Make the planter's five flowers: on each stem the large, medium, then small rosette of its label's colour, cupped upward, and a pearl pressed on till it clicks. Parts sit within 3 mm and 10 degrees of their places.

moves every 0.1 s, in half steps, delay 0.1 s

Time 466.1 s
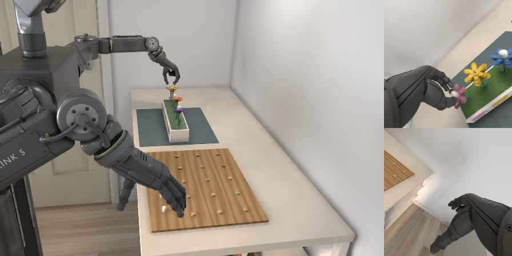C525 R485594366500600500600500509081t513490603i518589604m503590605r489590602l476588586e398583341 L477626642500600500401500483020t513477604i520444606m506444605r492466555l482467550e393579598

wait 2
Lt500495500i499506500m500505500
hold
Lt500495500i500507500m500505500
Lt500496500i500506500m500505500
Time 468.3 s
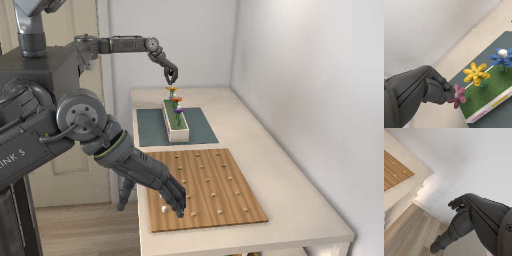C525 R485594366500600500600500509081t513490603i518589604m503590605r489590602l476588586e398583341 L477627642500600500401500483000t512467605i519461605m505460604r492465552l482467547e393579598

L498524501t501490496i500502499m500502499l500499499
L496528501t502487495i499505498m500503499r500500498l500499498
L496528501t501490497i499503499m500501501
L496528501i499502499
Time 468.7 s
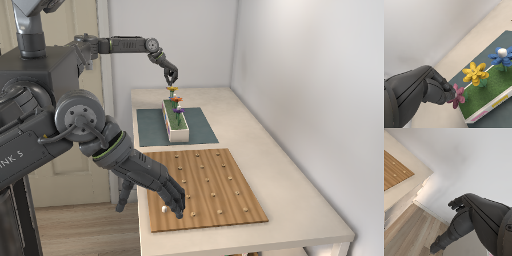C525 R484594366500600500600500509081t513490603i518589604m503590605r489590602l476588586e398583341 L477628641501600500401501483000t512467604i520461604m505462602r492465551l482466546e393579598

L499528503
hold
L504514505
L501506504t501487496i499502499m501496503
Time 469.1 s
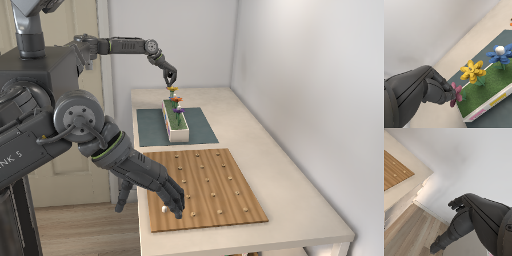C525 R484594365500600500600500509081t513490603i518589604m503590605r489590602l476588586e398583341 L477629641501600500401501483000t513468605i519463604m504467600r492466550l482466545e393579598

L501496504t501486495m500497503r499499499l500500499
L501488504t501485495i499503499r500499498
L501484504m500498502l500499498
L501482502r500499498
